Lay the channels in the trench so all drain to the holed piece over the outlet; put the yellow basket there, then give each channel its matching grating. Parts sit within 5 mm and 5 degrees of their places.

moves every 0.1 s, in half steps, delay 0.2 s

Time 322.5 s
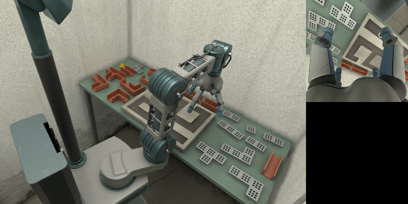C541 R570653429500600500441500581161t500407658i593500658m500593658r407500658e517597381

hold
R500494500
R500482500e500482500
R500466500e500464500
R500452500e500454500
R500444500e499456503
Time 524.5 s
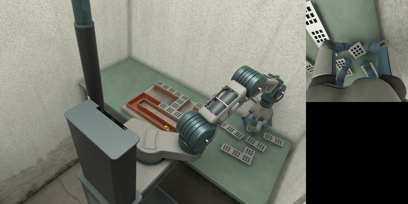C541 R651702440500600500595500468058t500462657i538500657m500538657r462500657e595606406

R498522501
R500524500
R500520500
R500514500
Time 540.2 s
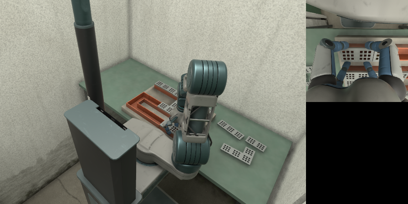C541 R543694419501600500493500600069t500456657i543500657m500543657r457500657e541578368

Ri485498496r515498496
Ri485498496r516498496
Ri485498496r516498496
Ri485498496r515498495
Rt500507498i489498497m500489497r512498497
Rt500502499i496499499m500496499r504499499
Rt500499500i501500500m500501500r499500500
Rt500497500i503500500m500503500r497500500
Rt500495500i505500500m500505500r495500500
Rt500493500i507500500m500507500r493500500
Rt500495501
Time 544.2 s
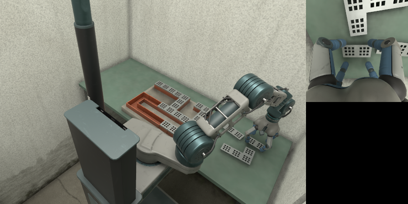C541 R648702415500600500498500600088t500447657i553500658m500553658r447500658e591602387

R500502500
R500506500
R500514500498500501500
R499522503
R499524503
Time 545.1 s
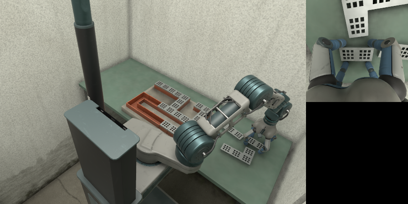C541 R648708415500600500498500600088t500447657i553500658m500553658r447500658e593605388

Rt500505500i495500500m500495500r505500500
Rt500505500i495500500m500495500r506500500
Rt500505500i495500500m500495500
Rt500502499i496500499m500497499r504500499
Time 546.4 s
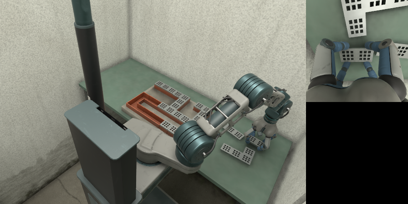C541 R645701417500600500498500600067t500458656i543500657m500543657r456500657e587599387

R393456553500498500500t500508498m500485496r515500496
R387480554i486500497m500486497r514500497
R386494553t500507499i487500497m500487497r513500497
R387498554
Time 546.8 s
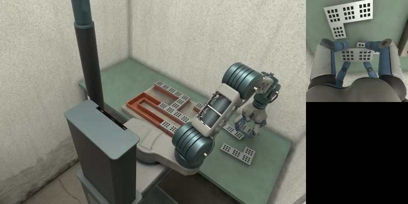C541 R625689426501600500498500600068t500457656i543500657m500544657r456500657e573589387

R386500555499498503500
R387500554i488500497m500488497r512500497e457488511
R387500554t500506498i489500497m500489497r511500497e460494512
R388500552t500505499i490500498m500490498r510500498
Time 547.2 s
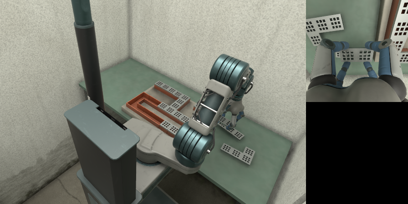C541 R601689437501600500497500600068t500457657i544500657m500544657r456500657e562585389

R389500553501498502500r509500498
R387500554t500507499i489499497m500489497r511499497
R387498554i488499497m500488497
R389498553i488499497r511499497
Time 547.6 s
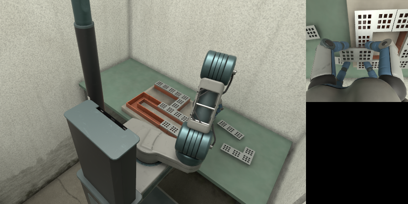C541 R577689449501600500497500600069t500457657i544500657m500544657r455500657e555583393

R389500553500498500500t500506499i489499498m500489498r510499498
R388500552t500505499i490499498m500490498r509499498
R386500553501498502500i491499498m500491498r508499498e469512544
R387500554t500504499i492499498m500492498r508499498e467516548
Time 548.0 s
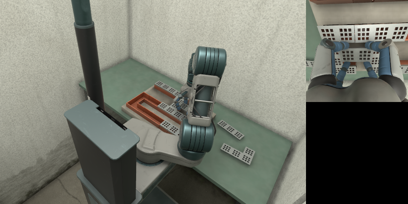C541 R553689460501600500496500600069t500457657i544500657m500544657r455500657e548583402

R389498553499498503500i492499498r507499498
R391498552i492499498r507499498
R402500547500498500500t500505499i491499498m500491498r508499498
R418500539i490499497m500490497r510499498
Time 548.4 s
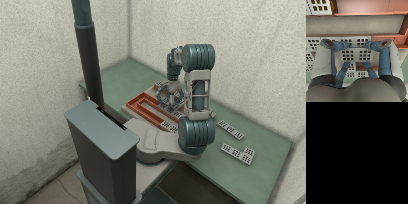C541 R529688471500600499495501600069t500457657i544500657m500544657r455500657e541586413

R445502526t500506498i489499497m500489497r511499498
R471504514i489499497r510499498
Ri489499497r511499498
Rt500508499i486499497m500486497r514499497
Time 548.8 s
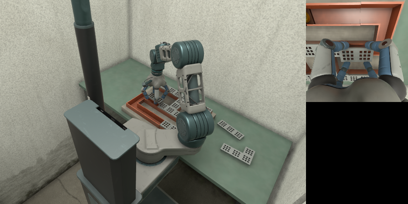C541 R514689478501600499494501600068t500457657i544500657m500544657r455500657e536589420

R500498500501498502500t500510498i483499495m500483495r517499496
Rt500511498i482499495m500482495r517499496
Rt500509498i484499496m500484496r515499496
Rt500507499i486499497m500487497r513499497
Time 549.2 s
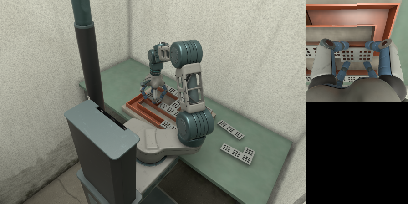C541 R513689479500600500494500600068t500457657i543500657m500543657r456500657e536588420

Rt500506498i488499497m500489497r511499497
Rt500505499i490499498m500490498r510499498
Ri491499498m500491498r509499498
R500502500500502500500t500506499i489499497m500490498r510499498
R501504502i489499497m500489498r510499498
R501510502i489499497r510499498
R501516502i489498498r510498498
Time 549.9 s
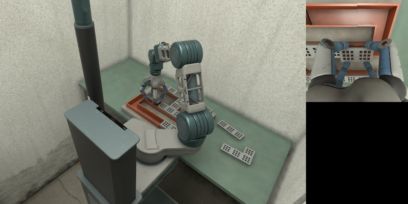C541 R513689479500600500494500600069t500457657i544500657m500544657r455500657e536589420

R500520500i490498498m500490498r510498498
R500520500t500505499i490498498r509498498
R499516498i491498498m500491498r509498498
R500508500i491498498r508498498
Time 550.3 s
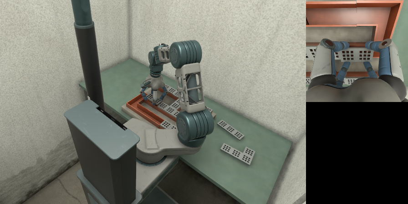C541 R513693479500600500494500600069t500457657i544500657m500544657r455500657e535590422

R500504500i491498498r508498498
R500502500i491498498r508498498
Ri491498498r509498498
Ri490498497r509498498
Ri490498497r509498498
Ri490498498r509498498
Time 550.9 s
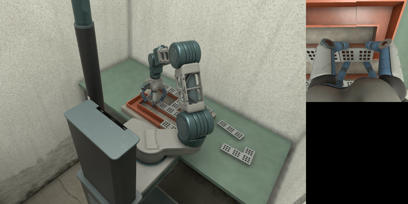C541 R513694479500600500494500600070t500456657i545500657m500545657r454500657e535590423

Rt500506499i490498498m500490498r510498498
Rt500505499i492499498m500492498r508499498
Rt500501500i497500500m500497500r503500500
Rt500499500i501500500m500501500r499500500
Rt500497500i503500500m500503500r497500500
Rt500495500i505500500m500505500r495500500
R500502500t500493500i507500500m500507500r493500500
Rr495500500
Ri503500500m500503500r498500500
R500498500
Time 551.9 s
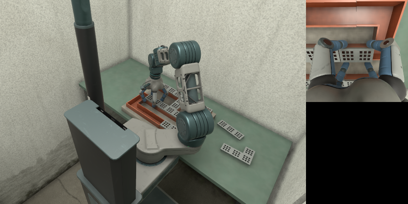C541 R513695479500600500494500600084t500449657i551500657m500551657r448500657e535590423

R500486500
R502474499
R508470497500502500500
R517472494t500498500i502500500m500501500r499500500
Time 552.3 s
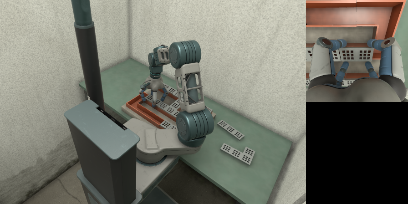C541 R513692479500600500494500600085t500448657i552500657m500552657r448500657e535589421

R544482483500504500500
R572494472
R597500463500504500500m500501500r499500500e534494454
R610500460500504500500
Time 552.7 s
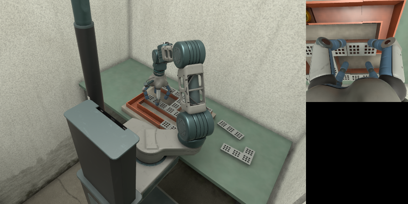C541 R522688476500600500497500600087t500446657i553500657m500552657r447500657e540587416

R615500456499504498500
R615500456499504498500
R616500458500504500500
R616500455500504500500
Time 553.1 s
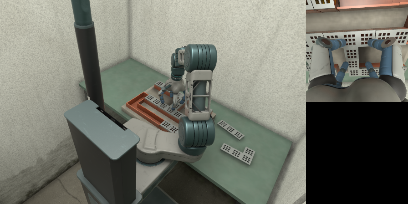C541 R546688467500600500499500600088t500446657i553500657m500553657r447500657e547585406

R616500455499504498500
R615500456499506498500
R615500456
R615500456500504500500
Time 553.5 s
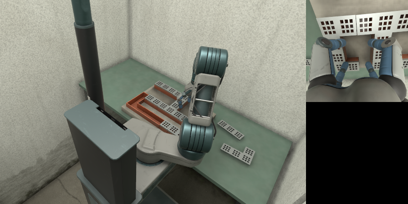C541 R571688457500600500502500600088t500446657i553500657m500553657r447500657e555584399

R615500456499504498500e537514483
R616502458501506497500e538520482
R615512456
R613526457500504500500
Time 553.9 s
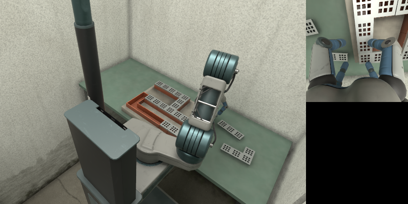C541 R595688448500600500505500600088t500446657i553500657m500553657r447500657e563587395

R603550464500504500500
R585564469501504497500
R555552478501504497500
R530532490
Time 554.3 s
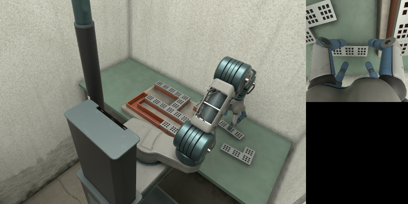C541 R617698440499600500508500600088t500446657i553500657m500553657r447500657e575594396

R509514499
R501504502
hold
hold
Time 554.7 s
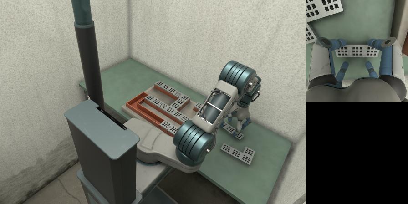C541 R621702438500600500509500600088t500446657i553500657m500553657r447500657e578596397

hold
R498504501
R498508501
R498514501
R500520500
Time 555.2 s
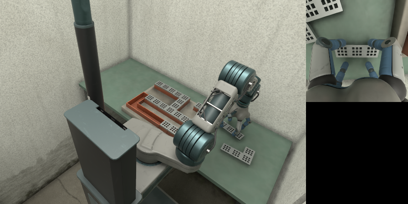C541 R621703438500600500509500600088t500446657i553500657m500553657r447500657e578596397

R500522500
R500522500
R500516500
Rt500505500i495500500m500495500r505500500
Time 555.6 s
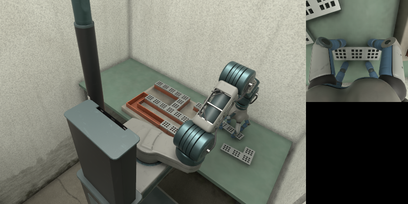C541 R621707439500600500509500600088t500446657i553500657m500553657r447500657e580598399

R500502500
Ri495500500m500495500r505500500
Rt500504500i495500500m500495500r505500500
Rt500504500i495500500m500495500r505500500
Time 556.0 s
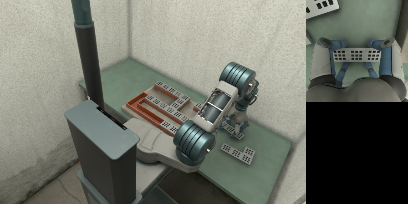C541 R621708439500600500509500600079t500451657i550500657m500549657r451500657e580598399

Rt500504500i495500500
Rt500503500i493500499m500493499r507500499
Rt500511497i482500495m500482495r518500495
Rt500518494i471500490m500471490r529500490
Rt500518494i472500490m500472490r528500490
R500498500t500516496i475500492m500475492r525500492
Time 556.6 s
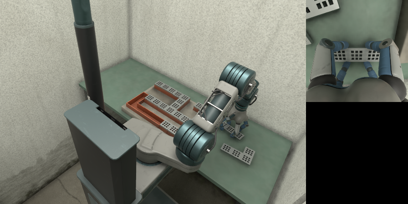C541 R621708439500600500509500600069t500456657i544500657m500543657r457500657e580598399

R499488498t500514497i477500493m500476493r524500493
R494472499t500513497i478500494m500478493r522500493
R478448503t500512497i479500494m500479494r521500494
R454430506500498500500t500511497i481500494m500481494r520500494
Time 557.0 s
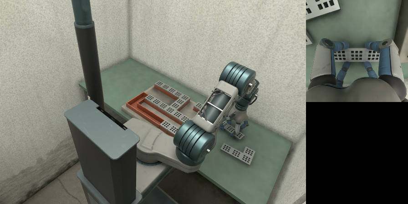C541 R620706438500600500509500600068t500456656i544500657m500543657r457500657e579597398

R420424509500496500500i482500495m500482495r518500495
R394432509500496500500t500510498
R380456509500494500500
R375480510498494501500e439476476
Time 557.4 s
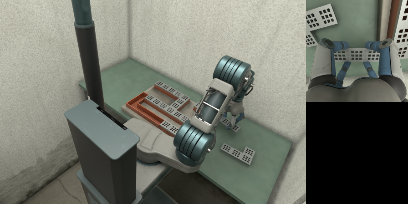C541 R605691440501600501507499600068t500456656i544500657m500543657r457500657e567587392

R373494511i483500495m500483495r517500495e446488483
R374498513499496503500
R374498513501494502500
R373500511
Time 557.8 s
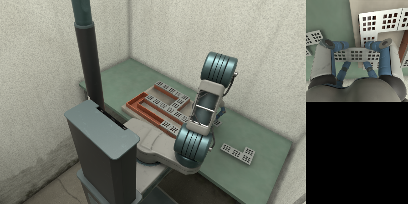C541 R579688442501600500504500600068t500456656i544500657m500543657r457500657e554583387

R373500511499496503500
R373500511499494503500
R374500513498494501500
R373500511498494501500
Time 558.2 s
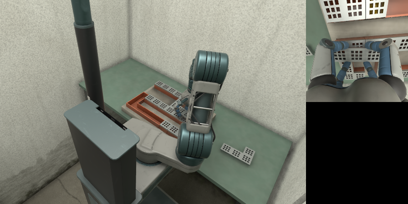C541 R552688444501600500500500600068t500456656i544500657m500543657r457500657e547580386

R373500511
R378500510499496503500i484499496e485496536
R390500510501494502500e491494544
R408500510e490496543
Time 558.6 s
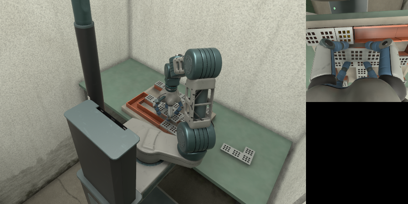C541 R525688447501600500497500600068t500456656i544500657m500543657r457500657e542580392

R438500504499496503500e490500533
R468502502e494500520
R489502502
R498500501500500500500
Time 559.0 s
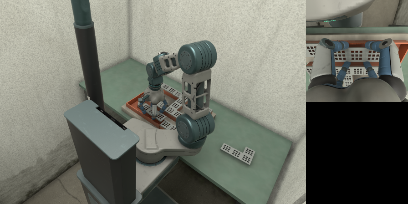C541 R511689448500600500494500600068t500456656i544500657m500543657r457500657e540579399

hold
Ri484499496m500484496r516499496
R500500500i484499496r516499496
Ri484499496r516499496
Ri484499496r516499496
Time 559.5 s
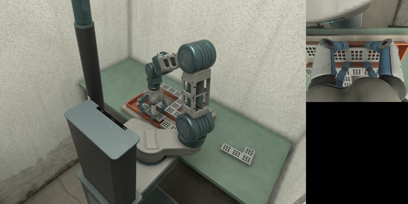C541 R511689448500600500494500600068t500456656i544500657m500543657r457500657e540579400

Rt500509498i484499496r516499496
Ri485499496r516499496
Ri485499496r516499496
R502502499501498502500i485499496r516499496
R502510499i485499496r516499496
R502516499i485499496r516499496
R498518501i485498496r516498496
R500518500i485498496r516498496
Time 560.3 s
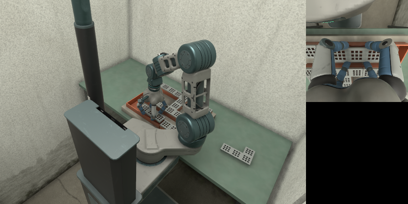C541 R511691448500600500494500600068t500456656i544500657m500543657r457500657e540580400

R500516500i485498496r516498496
R500510500i485498496r516498496
R500504500i485498496r516498495
Ri485498496r516498496
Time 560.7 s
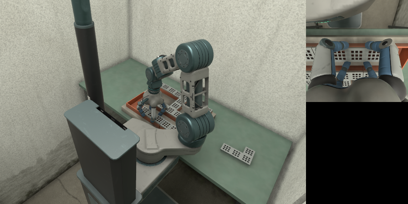C541 R511694448500600500493500600068t500456656i544500657m500543657r457500657e538580402

Ri485498496r516498496
Ri484498496r516498496
Ri484498496r516498496
Ri484498496r516498496
Ri484498496r516498496
Rt500507498i488499497m500488497r512499497
Rt500502499i496500499m500496499r504500499
Rt500499500i501500500m500501500r499500500
Rt500497500i503500500m500503500r497500500
Rt500495500i505500500m500505500r495500500
Rt500493500i506500500m500508500r492500500
Rt500494501i506500500
Rt500498501i503500500m500504500r496500500
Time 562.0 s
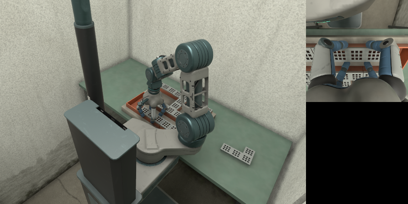C541 R511695448500600500493500600078t500451656i548500657m500547657r453500657e538580402

R500498500
R500488500
R500476500
R507470496
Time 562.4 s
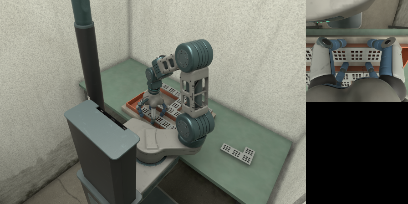C541 R511694448500600500493500600086t500448657i552500657m500552657r448500657e539580402

R518472491t500499500i501500500m500501500r499500500
R543482479499498498500
R569494467
R592500454500498500500t500499500
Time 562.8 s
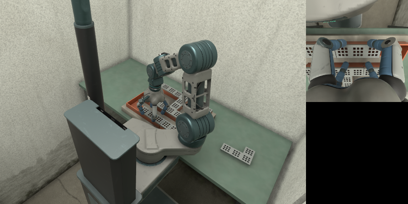C541 R514688446499600500493500600086t500448657i552500657m500553657r447500657e543578396

R605500448
R610500445500498500500e508498421
R611500447e494500428
R612500444499498498500e490502440
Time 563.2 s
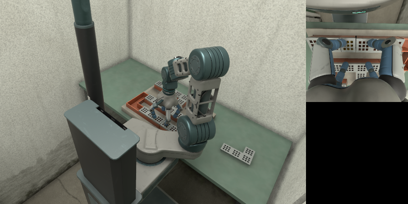C541 R533688437499600501492499600088t500447657i553500657m500553657r447500657e547577380

R611500447e491502453
R611500447501498497500e491502465
R611500447501498497500e499502477
R611500447499498498500e507504486
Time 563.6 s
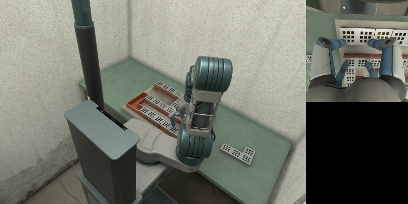C541 R557688425499600500490500600088t500447657i553500657m500553657r447500657e545578369

R611500447499498498500
R613500446499498498500
R613500446
R612500448499498498500
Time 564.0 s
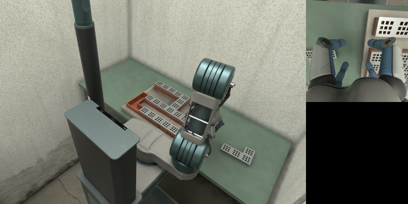C541 R581688413499600500489499599088t500447657i553500657m500553657r447500657e548579367

R612502448
R611512447501498497500
R610528450501498497500
R599548454499498498500
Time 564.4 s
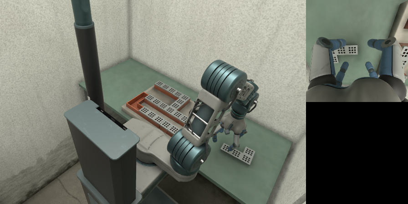C541 R605689402499600500487500599088t500447657i553500657m500553657r447500657e559582368

R584562464499498498500
R555554478
R530534490501498497500
R510514501
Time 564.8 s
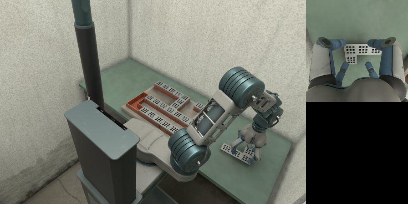C541 R624699392499600500486500599088t500447657i553500657m500553657r447500657e574589370

hold
R499500503499500498500
hold
hold
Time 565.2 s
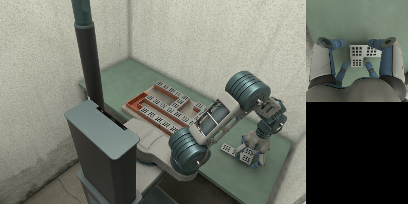C541 R626702391500600501485499599088t500447657i553500657m500553657r447500657e575590370

R501504502
R501508502
R501514502
R500520500
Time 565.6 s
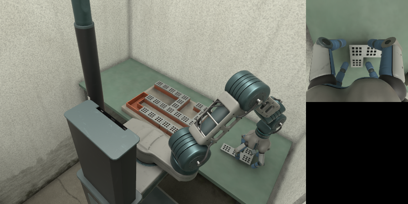C541 R626702391500600500485500599088t500447657i553500657m500553657r447500657e576590371

R500524500
R500522500
R500514500
R498508501t500506500i495500500m500495500r505500500
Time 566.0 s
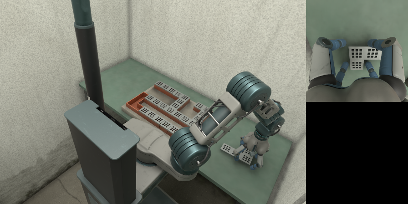C541 R627707392500600500485500599088t500447657i553500657m500553657r447500657e578592372

Rt500502500i498500500m500498500r502500500
Rt500505499i492500499m500492499r508500499
Rt500509498i486500498m500486498r514500498
Rt500512498i483500497m500483497r517500497
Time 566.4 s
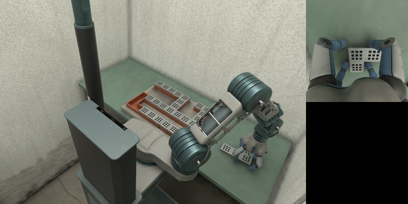C541 R626708392500600500485500599083t500449657i550500657m500550657r450500657e579592372

Rr514500497
Ri487500497m500487497
hold
R500498500m500486497
